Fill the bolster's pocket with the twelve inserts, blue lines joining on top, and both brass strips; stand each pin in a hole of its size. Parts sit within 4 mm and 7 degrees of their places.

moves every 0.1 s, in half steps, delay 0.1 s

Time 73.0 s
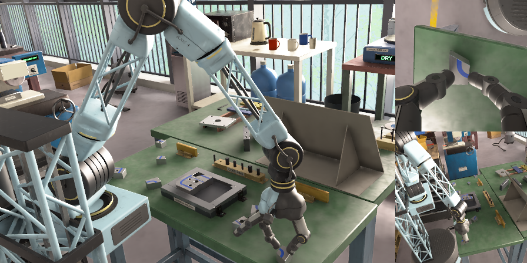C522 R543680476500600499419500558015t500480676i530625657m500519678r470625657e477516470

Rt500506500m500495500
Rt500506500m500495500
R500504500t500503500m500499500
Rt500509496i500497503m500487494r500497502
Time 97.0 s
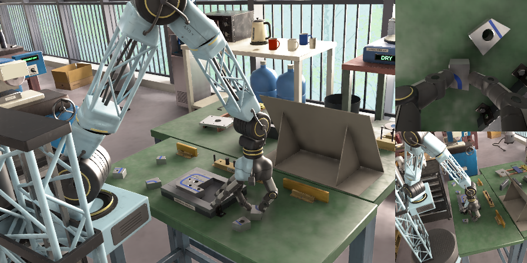C522 R530680527500600501403500523017t500479676i530625657m500519678r470625657e477514492

Rt500506500m500495500
R498506501t500506500m500494500
Rt500506499
Rt500506499m500493499
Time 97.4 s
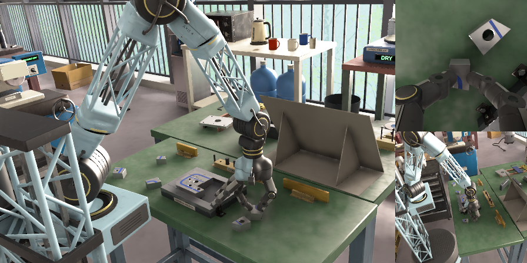C522 R530680527500600500403500523011t500482677i530625657m500517679r470625657e477514492

Rt500501499m500492499
hold
Rm500492499
Rm500492499
Rm500492499
Rt500502500m500491499
Rt500510496i500497503m500484493r500498501
Rt500518492i500494506m500472485r500495504
Rt500526488i500493506m500462478r500492507
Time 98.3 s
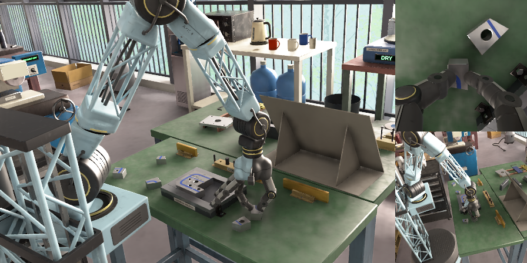C522 R530680527499600501403499523010t500481676i530623659m500514679r470622659e477514492

Ri500492506m500462478r500492506
R502506499i500492506r500492506
R500494500500498500500i500492506r500492506
R494478502500494500500i500492505r500492505
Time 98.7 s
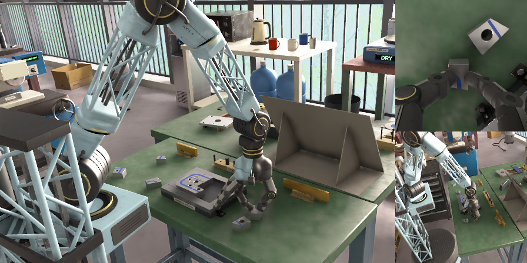C522 R530680527499600500403499522010t500481676i530613666m500514679r470613666e477514492

R479450511499484498500i500492505r500492505
R460426523499470498500i500492505r500492505
R434424538498452501500i500492505r500492505
R414440549498438501500i500492505r500492504
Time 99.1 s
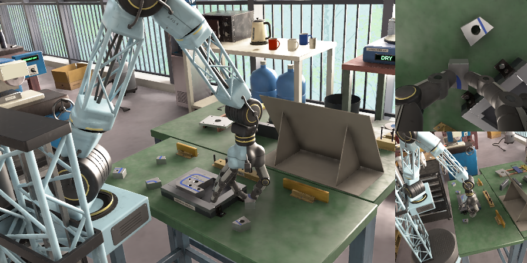C522 R521667532500600499400500500010t500481676i530604672m500514679r470604672e463507491

R402466556500428500500
R398488557500424500500
R407504552498432501500i500499500r500496501
R423512545500444500500
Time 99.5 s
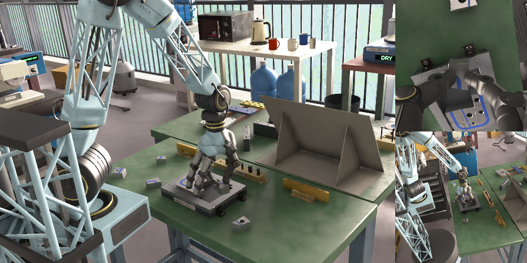C522 R499663543501600498414500448010t500481676i530599675m500514679r470597675e450502494

R446512531501460502500
R466508518501476502500i500498501
R486502508501488502500
hold
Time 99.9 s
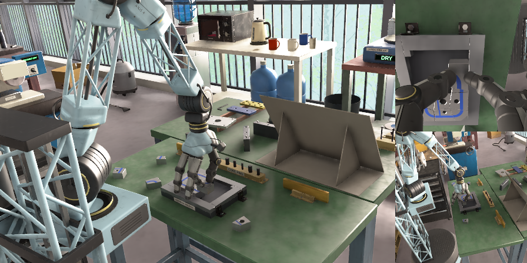C522 R491665548502600498428500431010t500481676i530597676m500514679r470594676e449502496

hold
hold
R500508500498500496500
R498518501496500495500
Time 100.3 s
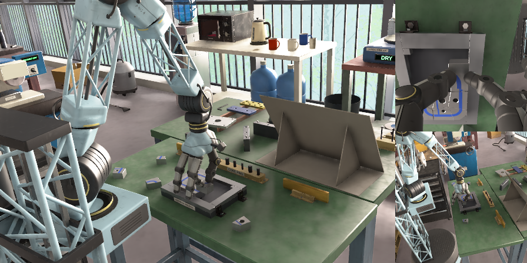C522 R491666547502600498428500431010t500481676i530596676m500514679r470594676e450502496

R496530502497500497500
R498538501
R496534500
R494522500
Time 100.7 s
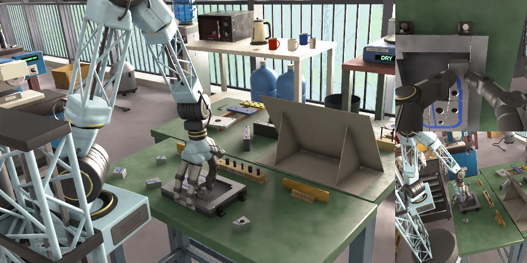C522 R491674548503600496428500431010t500481676i530596676m500514679r470594676e457505500

R493510499
R496502500
hold
hold
R500498500
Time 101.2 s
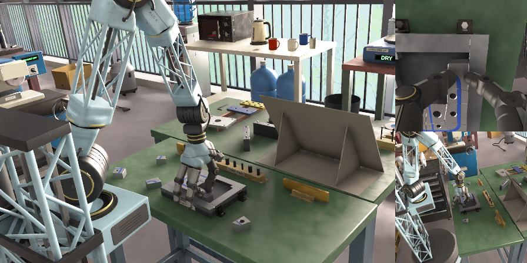C522 R490675548504600496428500431010t500481676i530596676m500514679r470594676e458505500

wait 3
R500500500t500524489i500501499m500464480r500502500
R497502499t500516493i500511494m500476488r500511495
R497504499t500505497i500517490m500494496r500522488
Rt500500499i500520487m500503499r500517490
Ri500516489m500504499r500516489
